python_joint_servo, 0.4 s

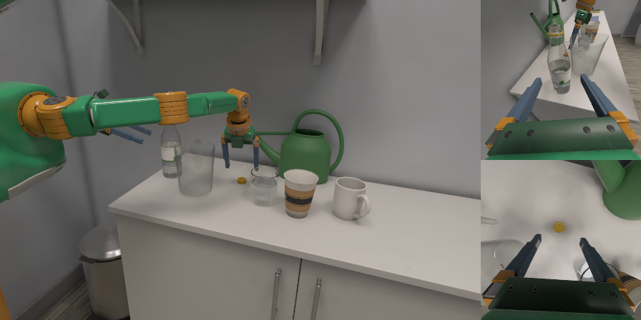R joints 103 65 -111 47 -73 70 -27, 439 -457 74, 32 1 -95, 11 -99 2, 80. L joints 65 25 -73 105 -115 33 5, 399 -134 139, 28 -88 -38, -95 -31 0, 80. Torso joints 651. Camera -382 -715 442, 88 28 -38, 32 -95 3
right.servo_j([1.805, 1.131, -1.940, 0.817, -1.267, 1.223, -0.473])
right.gripper.move(0.080)
left.servo_j([1.126, 0.441, -1.276, 1.841, -2.012, 0.576, 0.080])
left.gripper.move(0.080)
torso.move(0.651)

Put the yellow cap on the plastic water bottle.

right.servo_j([1.796, 1.130, -1.939, 0.812, -1.262, 1.218, -0.478])
right.gripper.move(0.052)
left.servo_j([1.128, 0.435, -1.278, 1.828, -2.005, 0.571, 0.071])
